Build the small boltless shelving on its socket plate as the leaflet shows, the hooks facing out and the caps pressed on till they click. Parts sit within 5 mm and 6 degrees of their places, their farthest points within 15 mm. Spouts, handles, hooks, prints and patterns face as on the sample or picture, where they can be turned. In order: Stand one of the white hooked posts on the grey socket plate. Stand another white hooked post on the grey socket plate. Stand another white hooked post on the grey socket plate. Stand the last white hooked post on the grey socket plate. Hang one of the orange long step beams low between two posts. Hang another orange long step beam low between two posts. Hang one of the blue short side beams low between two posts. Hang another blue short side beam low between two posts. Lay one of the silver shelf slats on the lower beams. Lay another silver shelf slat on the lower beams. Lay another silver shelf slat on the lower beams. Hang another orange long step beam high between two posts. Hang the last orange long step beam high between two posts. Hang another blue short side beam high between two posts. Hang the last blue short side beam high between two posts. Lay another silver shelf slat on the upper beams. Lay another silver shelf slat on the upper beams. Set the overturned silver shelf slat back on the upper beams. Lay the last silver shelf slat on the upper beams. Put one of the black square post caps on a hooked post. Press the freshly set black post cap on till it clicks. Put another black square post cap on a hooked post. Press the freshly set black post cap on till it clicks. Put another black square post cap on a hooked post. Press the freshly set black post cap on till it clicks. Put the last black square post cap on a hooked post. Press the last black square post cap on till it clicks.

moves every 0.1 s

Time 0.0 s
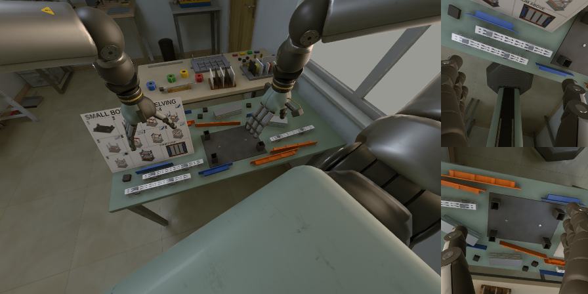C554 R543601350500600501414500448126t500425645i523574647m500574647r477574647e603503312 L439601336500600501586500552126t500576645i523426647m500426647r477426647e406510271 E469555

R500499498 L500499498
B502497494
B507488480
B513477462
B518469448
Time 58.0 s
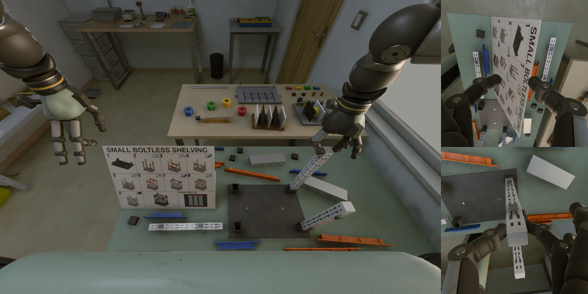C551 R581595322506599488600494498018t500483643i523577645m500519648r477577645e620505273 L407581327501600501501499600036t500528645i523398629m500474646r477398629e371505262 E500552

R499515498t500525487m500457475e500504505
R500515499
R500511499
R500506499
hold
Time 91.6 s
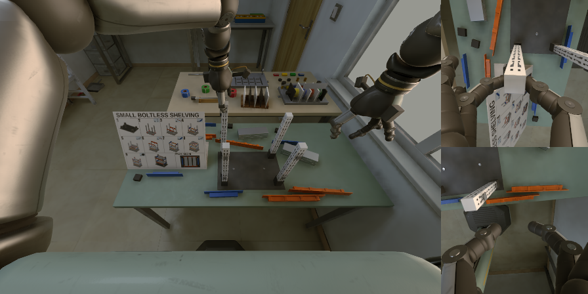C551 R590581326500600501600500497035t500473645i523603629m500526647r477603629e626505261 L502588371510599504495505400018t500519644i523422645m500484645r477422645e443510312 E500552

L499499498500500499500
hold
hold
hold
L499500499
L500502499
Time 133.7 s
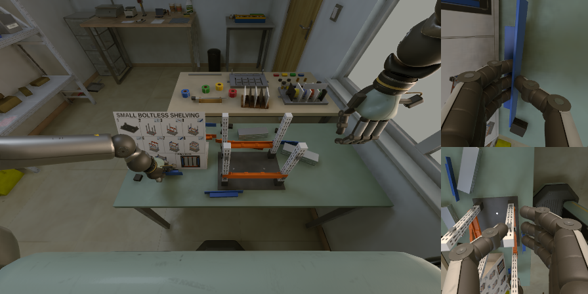C551 R590581326501600500502500400016t500482644i523516646m500516646r477516647e626504262 L428663341500595533500533405000t500508644i523493646m500493647r477494647e371557289 E500552

L500477499
L500483499
L500490500
L500495500
hold
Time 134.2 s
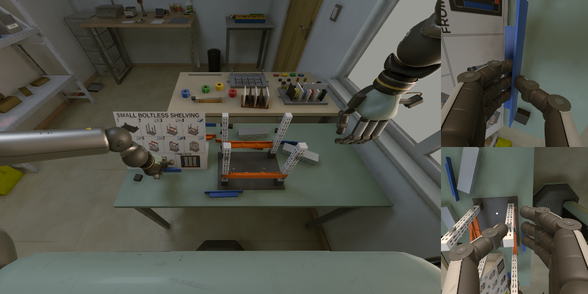C551 R590581326501600500502500400016t500482644i523516646m500516646r477516647e625504262 L428657341500595532500532405000t500508644i523493646m500493647r477494647e369554287 E500552

hold
hold
L506496498500503500500
L513492498501508500500e504493506
L524485498501514500500e507491509
L534478496500521500500t500468478r500521489e509490510
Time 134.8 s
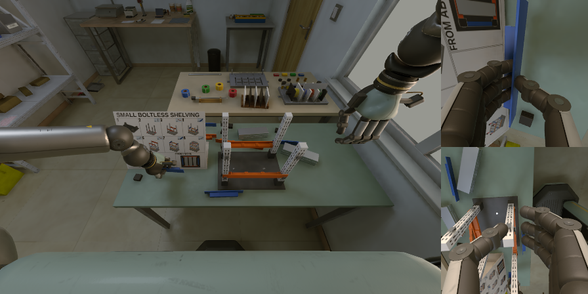C551 R590581326501600500502500400016t500482644i523516646m500516646r477516647e626504262 L434653341504594533488533406000t500508644i523493646m500493647r477494647e371551289 E500552

L543472495500526500500e513487516
L550469495501530500500e517486519
L552469496501531500500e521483521
L552469496500532500500
L551470501500532499500
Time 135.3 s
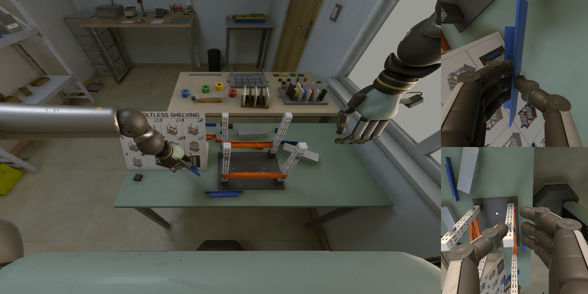C551 R590581326501600500502500400016t500482644i523516646m500516646r477516647e625504262 L461638338520594527440533427000t500508644i523493646m500493647r477494647e380543299 E500552

L548475506500531499500
L545479514501532499500e530487521
L540483520501531499500
L537486523501530499500
L532489521500526499500
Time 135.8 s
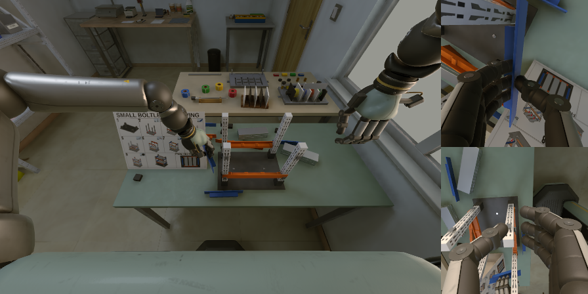C551 R590581326501600500502500400016t500482644i523516646m500516646r477516647e625504262 L485627346532594511410534472000t500508644i523493646m500493647r477494647e396537310 E500552

L525493517501520499500
L516498511501514500500m500520490r500522488
L507504504501507500500
L501508500
L498506499
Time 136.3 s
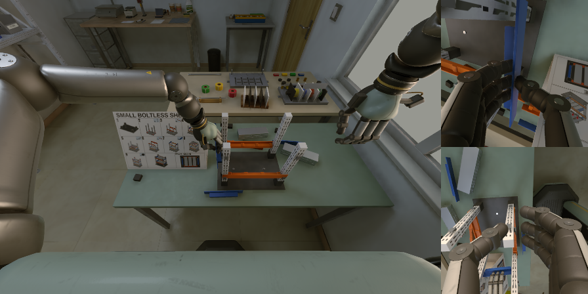C551 R590581326500600500502500400016t500482644i523516646m500516646r477516647e625504261 L493628351534594504406534494000t500508644i523493646m500493647r477494647e405537315 E500552

L498502499
L499500500500500500500
hold
hold
hold
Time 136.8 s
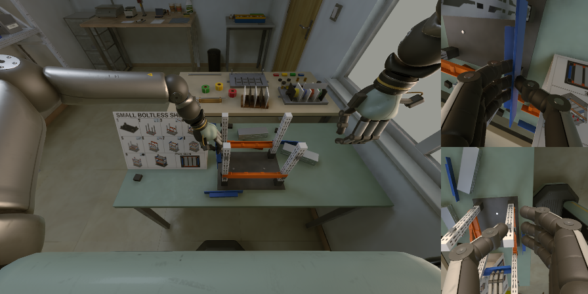C551 R590581326500600500502500400016t500482644i523516646m500516646r477516647e625504261 L493629352534594504406534494000t500508644i523493646m500493647r477494647e406538315 E500552

hold
hold
L499498498
L498498498
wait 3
L500499500
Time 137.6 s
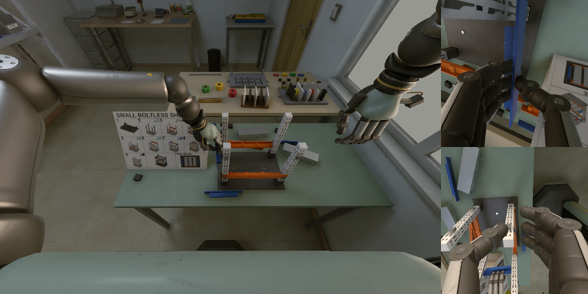C551 R590581326501600500502500400016t500482644i523516646m500516646r477516647e625504261 L493629351534594504406534494000t500508644i523493646m500493647r477494647e405538315 E500552

L501498500500498500500
L503498500500496500500e502498501
L503499498500495499500t500468479i500519490r500523487e504498501
L502499496
L501499495501499500500
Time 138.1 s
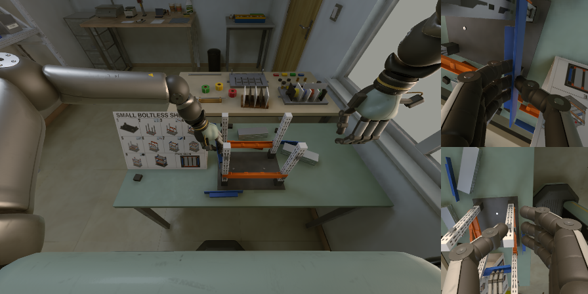C551 R590581326500600500502500400016t500482644i523516646m500516646r477516647e625504261 L494628351534594506407535488000t500508645i523493646m500493647r477494646e406537315 E500552

L502499495501501500500
L503501496500504500500
L504505498500507500500
L504509500500508500500
L505512501500507500500
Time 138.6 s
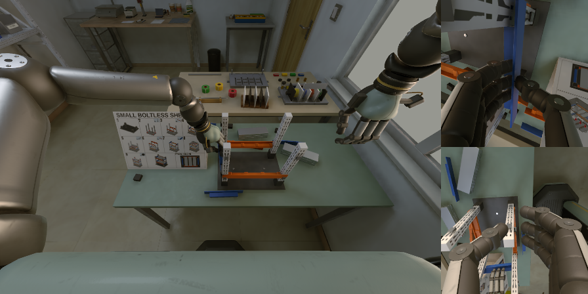C551 R590581326501600500502500400016t500482644i523516646m500516646r477516647e625504262 L496630351534594504406535496000t500508645i523493646m500494647r477495646e408538316 E500552

L507516499500506500500t500468479i500519489m500519491r500522487
L508519499
L507519499499502500500
L504514499
L502508498
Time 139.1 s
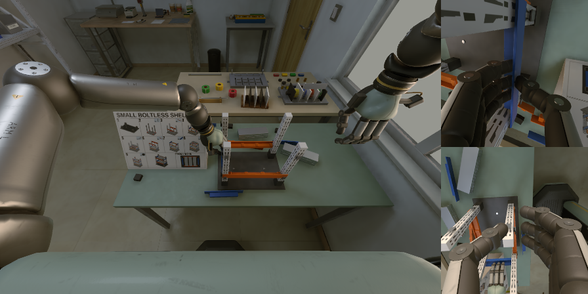C551 R590581326501600500502500400016t500482644i523516646m500516646r477516647e625504262 L499637351535594501406535502000t500508645i523493646m500494647r477495646e412542318 E500552

L501505498
hold
hold
L502507499
L504510499
L503511499
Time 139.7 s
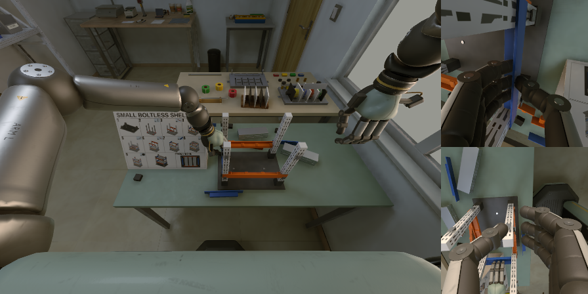C551 R590581326501600500502500400016t500482644i523516646m500516646r477516647e625504262 L500638352535594501406535502000t500508645i523493646m500494646r477494646e413543319 E500552

L502513499
L502515499
L502516499
L501515499m500518492r500523486
L500515499
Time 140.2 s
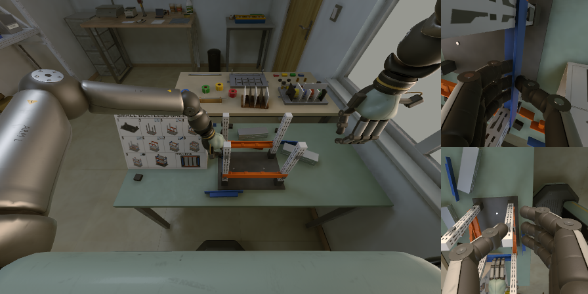C551 R590581327501600500502500400016t500482644i523516646m500516646r477516647e625504262 L500643352535594501406535502000t500508645i523493646m500494646r477494646e414546319 E500552

L499514499
L497513499
L497511499
L497509499
L497509499t500467476i500517491m500521490r500519490
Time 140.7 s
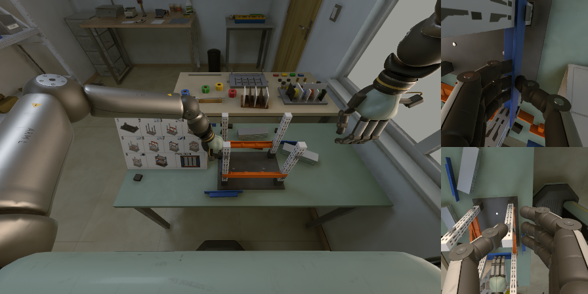C551 R590581327501600500502500400016t500482644i523516646m500516646r477516647e625504262 L500646352535593501407535503000t500508645i523493646m500494646r477494646e413548319 E500552

hold
hold
Rt500496500i500504500m500504500r500504500 L498505499t500482491i500509496m500511496r500510496
Rt500495500i500505500m500505500r500505500 L499500499500500500500t500501500i500501500m500501500r500501500
Ri500505500 L500499500i500500499m500499500r500500499e501497501
Lt500501500i500500499
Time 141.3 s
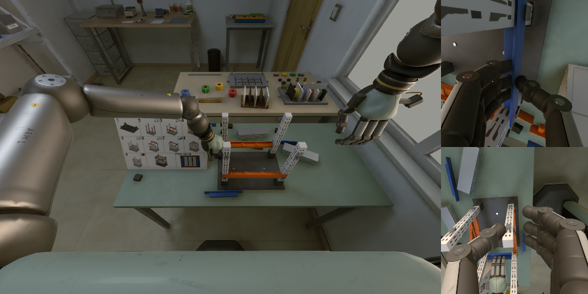C551 R590582326501600500502500400024t500479645i523520646m500520646r477520647e625504262 L500646351536593501407536503000t500510645i523491647m500492647r477493647e413548319 E500552

L499500499i500499499r500499499
L499499499t500501500i500499500m500499500
L499493499t500504500i500495500m500495500r500495500
L499486500t500508500i500492500m500491499r500491500
L498480499t500509499i500494500m500493499r500492500
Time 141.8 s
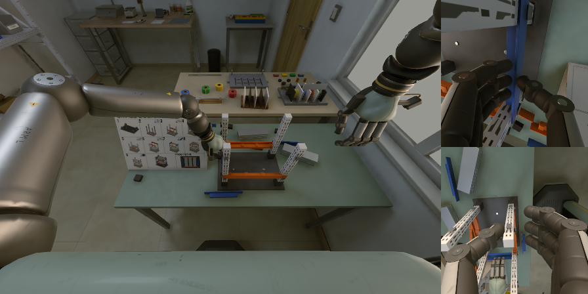C551 R590582326500600500502500400026t500477644i523521646m500521647r477521647e625505262 L500644352536593501407536502008t500513645i523487646m500488647r477488646e413546318 E500552

L497478498t500505500m500496500r500495501
L491480496500500501500t500502500r500499500
L482483494500500502500
L469481491500500503500e481482489
L459476489500500504500
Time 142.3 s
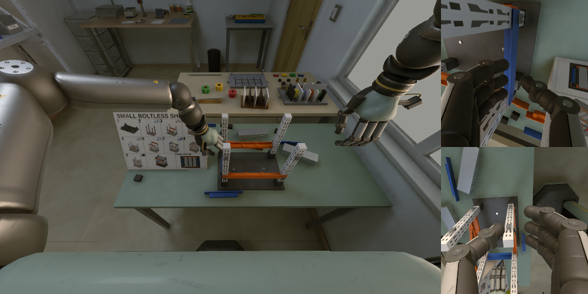C551 R590582326500600500502500400026t500477644i523521646m500521647r477521647e625504261 L492633349533594502406533502017t500518645i523484646m500484647r477484646e406538315 E500552

L453471486499500505500
L449468485499500506500
L448468485500500506500
L449469485500500506500e473479473
L448469486499501507500e475479472
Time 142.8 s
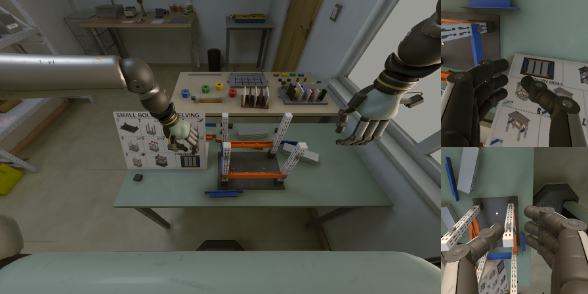C551 R590581326500600500502500400026t500477644i523521646m500521647r477521647e625504262 L465616342523597502403523502017t500518645i523484646m500484647r477484646e388526301 E500552

L447467485499500507500e476482470
L448468485499500506500e477486470
L448468485499500506500e480482468
L448469485499500507500e485478467
L447468486500500507500e488477465
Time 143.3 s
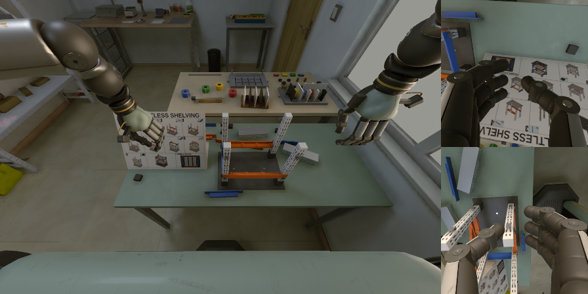C551 R590581326501600500502500400026t500477644i523521646m500521647r477521647e626504262 L436599335512599501401512502017t500518645i523484646m500484647r477484646e375517283 E500552

L448467486500500507500e490479466
L449468486499500506500e493481468
L454472487499500506500e496485473
L460475489499500506500e500483477
L473483492e504483484
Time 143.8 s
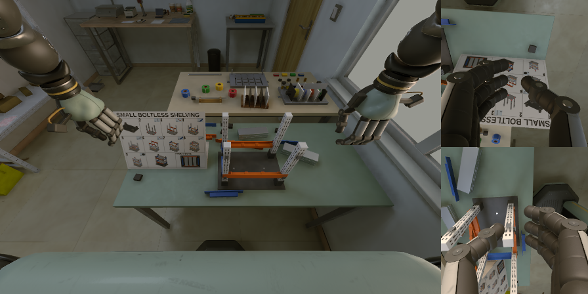C551 R590581326501600500502500400026t500477644i523521646m500521647r477521647e626504262 L411583328502600501400502502017t500518645i523484646m500484647r477484646e370508265 E500552

L484489496500500503500e504487490
L492495498e503493497
hold
hold
L500499499
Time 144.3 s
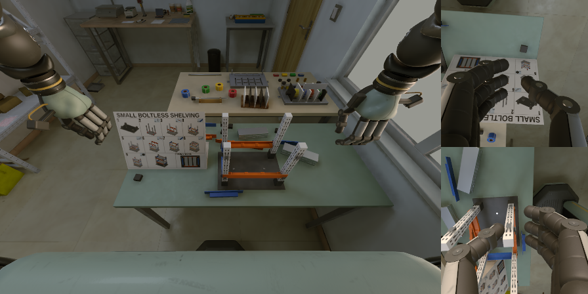C551 R590581327501600500502500400026t500477644i523521646m500521647r477521647e625504262 L406581327500600501400500502017t500518645i523484646m500484647r477484646e371505262 E500552

hold
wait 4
L501500499
hold
hold
hold
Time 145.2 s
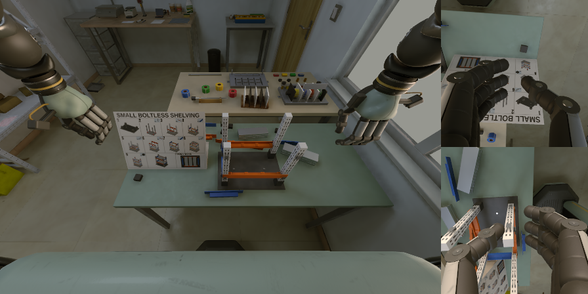C551 R590581326501600500502500400026t500477644i523521646m500521647r477521647e625504262 L406581327500600501400500502017t500518645i523484646m500484647r477484646e371505262 E500552

B503501500
B511505500
B522511500
B533517500
B543522500
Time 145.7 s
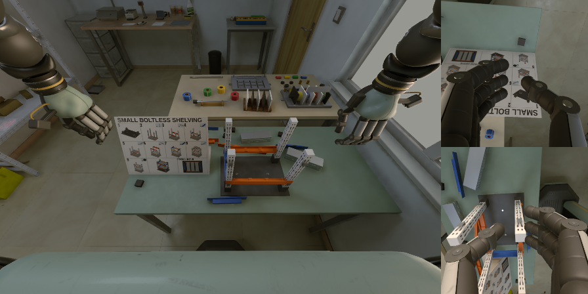C551 R590581327500600501502501400026t500477644i523521646m500521647r477521647e626504262 L406581328499600501400499502017t500518645i523484646m500484647r477484646e372505262 E500552

B549525500
B552526500
B553526500
B550525500
B544522500
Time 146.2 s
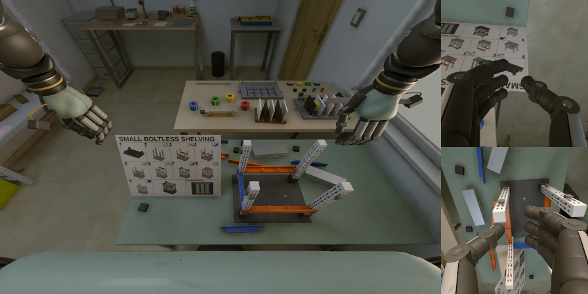C552 R590582326501600500502500400026t500477644i523521646m500521647r477521647e627504259 L406581326500600500400500502017t500518645i523484646m500484647r477484646e373505259 E500552

B536518500
B528514501
B517508501
hold
hold
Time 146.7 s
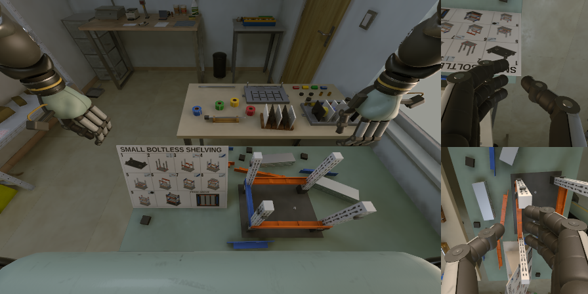C552 R590581326501600500502500400026t500477644i523521646m500521647r477521647e626504260 L407581326500600500400500502017t500518645i523484646m500484647r477484646e371505260 E500552

hold
hold
hold
hold
hold
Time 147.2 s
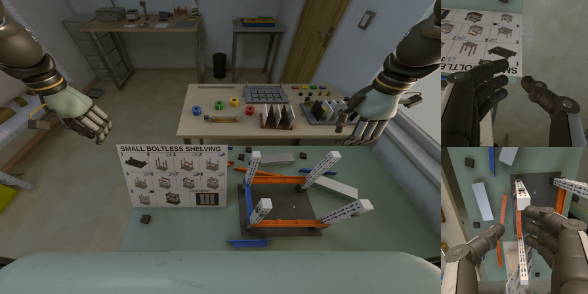C551 R590582327501600500502500400026t500477644i523521646m500521647r477521647e626504262 L406581327500600501400500502017t500518645i523484646m500484647r477484646e371505262 E500552

hold
hold
hold
R497502501500503500500
R492507505499508500500
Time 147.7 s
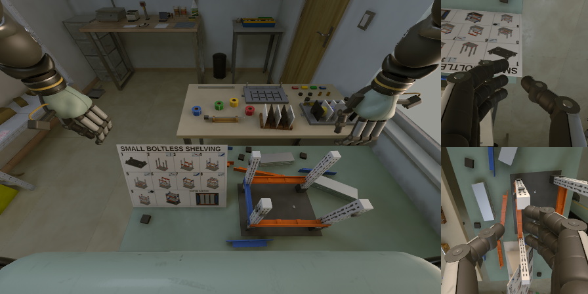C551 R589582327501600500498500400026t500477644i523521646m500521647r477521647e625504263 L406581327500600501400500502017t500518645i523484646m500484647r477484646e371505262 E500552

R485513509499515501500
R479517512499521502500
R474522514498526502500
R470525517497530502500
R469527518497532502500e483506533
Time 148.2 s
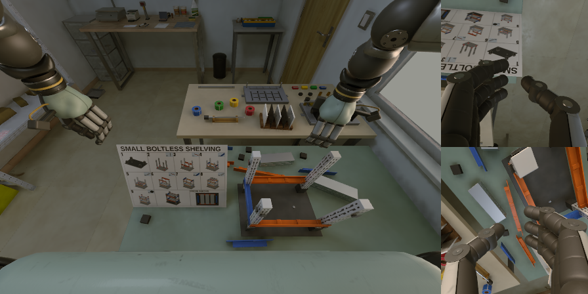C551 R576594335497600496454495411026t500477644i523521646m500521647r477521647e620506276 L406581327500600501400500502017t500518645i523484646m500484647r477484646e371505262 E500552

R469527519498533502500e484509531
R469527518498533502500e486513530
R469527518498532503500e486516529
R469527518498532503500e488523529
R469527518498532503500e490528528
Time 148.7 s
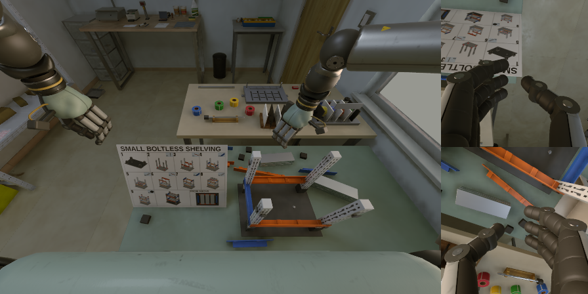C551 R558609346489599495412488454026t500477644i523521646m500521647r477521647e612514292 L406581327500600501400500502017t500518645i523484646m500484647r477484646e371505262 E500552

R469527517499533503500
R469527517500533503500
R469526517501532503500
R469526517502532503500
R469526517502532503500
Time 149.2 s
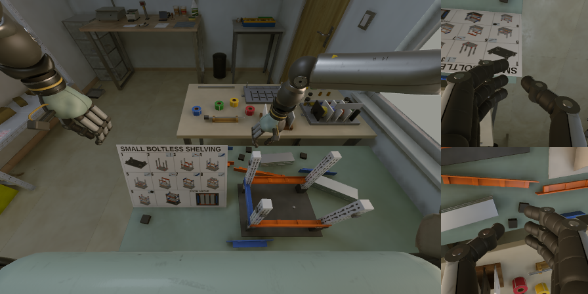C551 R541624356483598503402483513026t500477644i523521646m500521647r477521647e605527304 L406581327500600501400500502017t500518645i523484646m500484647r477484646e371505262 E500552

R469527517502533504500
R469527517503532504500e479522518
R469527518503532503500e476521518
R468527518502533503500e473523518
R468527517502533504500e471527517
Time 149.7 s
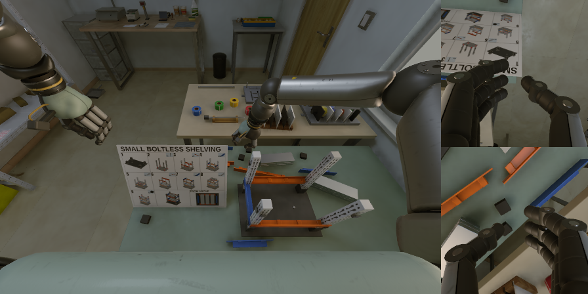C551 R523640366483597517429476566026t500477644i523521646m500521647r477521647e593539314 L406581327500600501400500502017t500518645i523484646m500484647r477484646e371505262 E500552

R468526517503532503500e466525516
R468524517503532503500e461524515
R467522518504533502500
R468520518504532501500
R470518516504529501500
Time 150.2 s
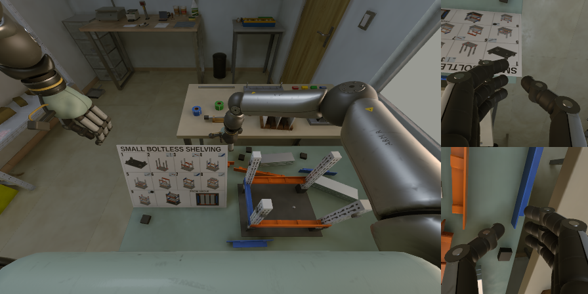C551 R505653377494596529479471593026t500477644i523521646m500521647r477521647e572553321 L406581326500600501400500502017t500518645i523484646m500484647r477484646e371505261 E500552

R475515514504525501500
R482514510503520501500
R489513506502513500500
R495512502501506500500
R499511500
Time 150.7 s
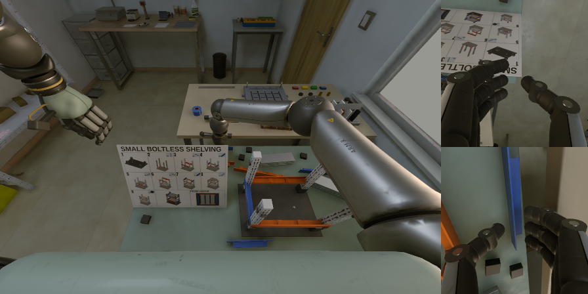C551 R498661381501595532505468594026t500477644i523521646m500521647r477521647e555562322 L407581326500600501400500502017t500518645i523484646m500484647r477484646e372505261 E500552

R501507499e497503499
R501503499e496500500
hold
R501499499
hold
hold
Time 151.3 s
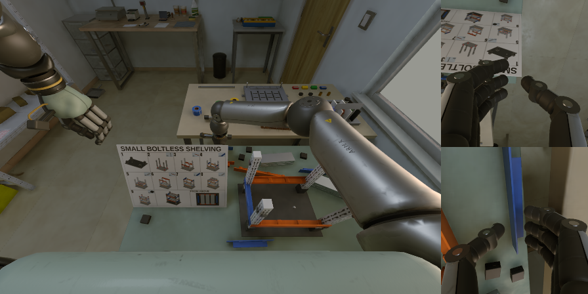C551 R498662381501595533505467594026t500477644i523521646m500521647r477521647e554562322 L407581326500600501400500502017t500518645i523484646m500484647r477484646e372505261 E500552

hold
hold
R502499499
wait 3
R502503499t500502500i500497500m500497500r500496500
R502507499501500501500t500504500i500496500m500495500r500495500
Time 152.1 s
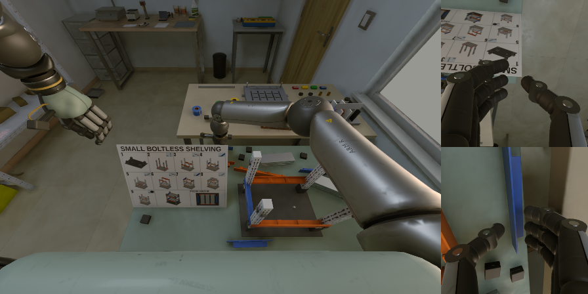C551 R499663381501595533505467594025t500477644i523521646m500521647r477521647e555563322 L407581326500600501400500502017t500518645i523484646m500484647r477484646e372505261 E500552

R502510500i500496500r500495500
R502511503t500504500i500495500m500495500r500495500
R501510503t500504500i500495500m500495500r500495500
R501508502t500504500m500495500r500495500
R501504501t500504500i500495500m500495500r500495500
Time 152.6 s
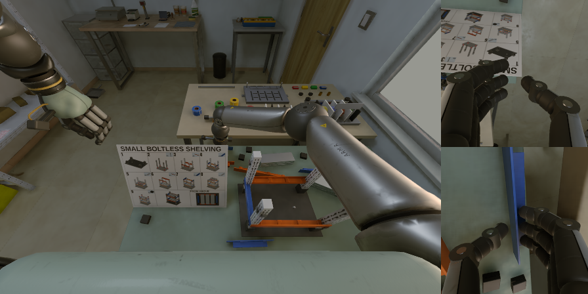C551 R499669383500594533505467594013t500483644i523514646m500514647r477513647e554567321 L407581326500600501400500502017t500518645i523484646m500484647r477484646e372505261 E500552

R500501500t500504500i500495500m500495500r500495500
Rt500504501i500495500m500495500r500494500
Rt500504501i500495500m500495500r500494500
Rt500504500i500495500m500495500r500495500
Rt500505500i500495500m500496500
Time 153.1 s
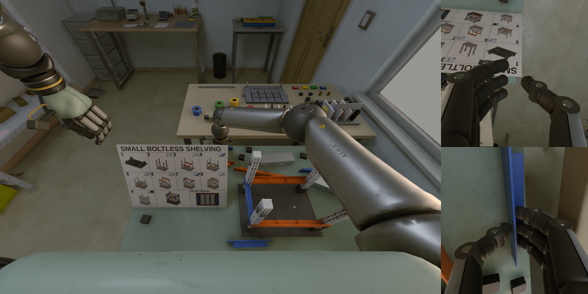C551 R499669383500594533505467594002t500488645i523508647m500507647r477507647e553567321 L407581326500600501400500502017t500518645i523484646m500484647r477484646e372505261 E500552

Rt500507497i500497498m500497498r500496498
Rt500520489i500491495m500490495r500489494
Rt500531480i500484491m500484491r500482490
Rt500533477i500482491m500482490r500481490
R501496499i500482491m500482490
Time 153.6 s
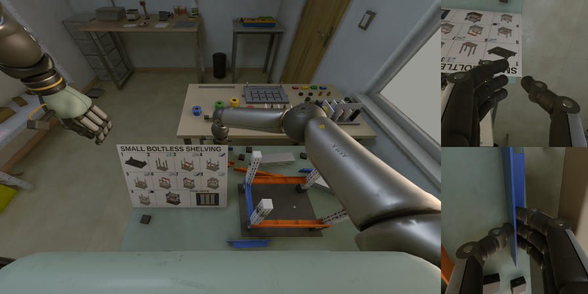C551 R499669383501594533505467594000t500491644i523506646m500505646r477505646e553567321 L407581326500600501400500502017t500518645i523484646m500484647r477484646e372505261 E500552

R501492499r500481490
R501482499t500531479
R501475499
R501476499e502485502
R501482499
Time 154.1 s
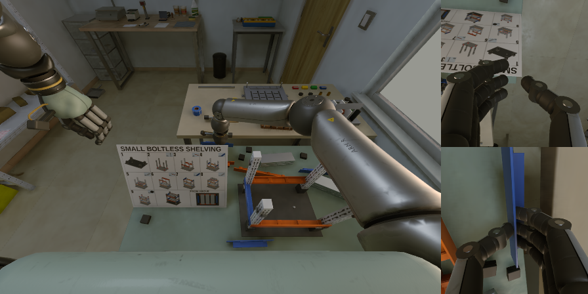C551 R499660383500594533505467594000t500491644i523506646m500505646r477505646e555562322 L407581326500600501400500502017t500518645i523484646m500484647r477484646e371505261 E500552

R501490499
R501496499
hold
hold
hold
R501493498
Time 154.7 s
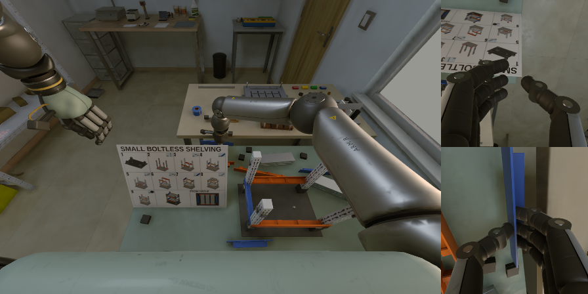C551 R499658383500594533505467594000t500491644i523506646m500505646r477505646e556560322 L407581326500600501400500502017t500518645i523484646m500484647r477484646e372505261 E500552

R501486499
R501474499
R501464499
R501459499
R501462499e500476500
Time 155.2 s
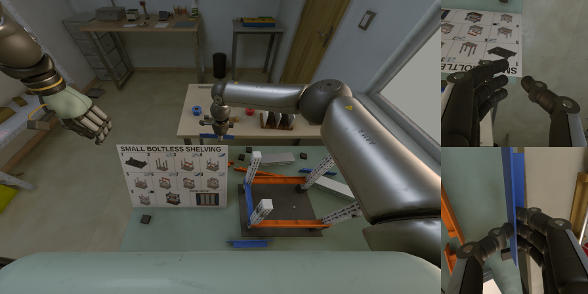C551 R499642383500594533505467594000t500491644i523506646m500505646r477505646e559553322 L407581326500600501400500502017t500518645i523484646m500484647r477484646e371505261 E500552

R501471499e498481500
R500482499
R501493499
R501496499
hold
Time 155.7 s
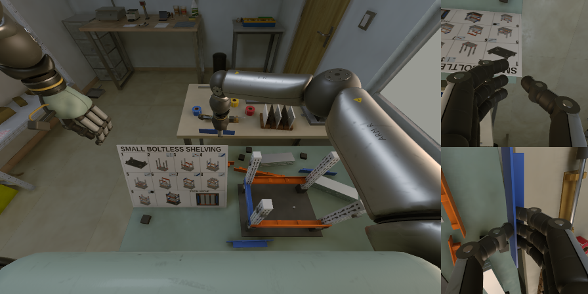C551 R499635383500594533505467594000t500491644i523506646m500505646r477505646e559547322 L407581326500600501400500502017t500518645i523484646m500484647r477484646e371505261 E500552

hold
R501499499
hold
B500499500
B498492500
B493479500
B488464500
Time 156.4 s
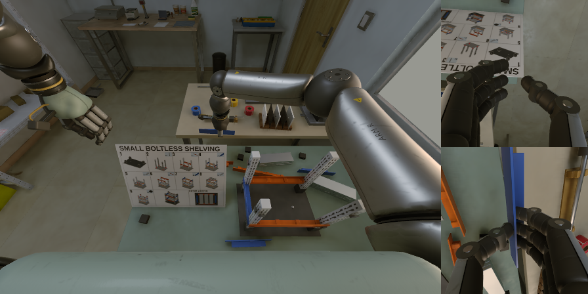C552 R500636383501594533505467594000t500491644i523506646m500505646r477505646e561547321 L407582326501600500400501502017t500518645i523484646m500484647r477484646e374505261 E500552

B485453500
B483448500
B483447500
B484452500
B488462500
